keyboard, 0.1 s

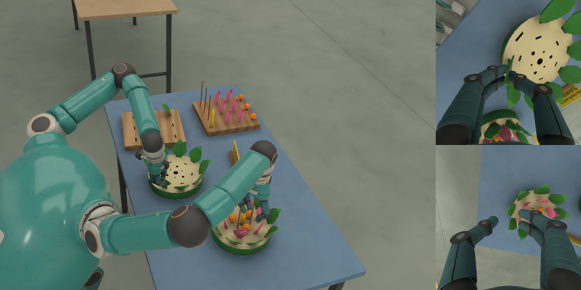R 179 996 873, 0 100 -1, -61 1 79, 34, tips 0 -26 146, 12 25 147, -12 25 147. L -117 1158 1155, 10 96 26, 38 -28 88, 0, tips 0 6 145, 12 -7 147, -12 -7 146. Base. Camera 2024, 5 65 76, 100 -8 0

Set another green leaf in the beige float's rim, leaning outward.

R> x1 L> a2 f2 s3 middle 0 1 -1
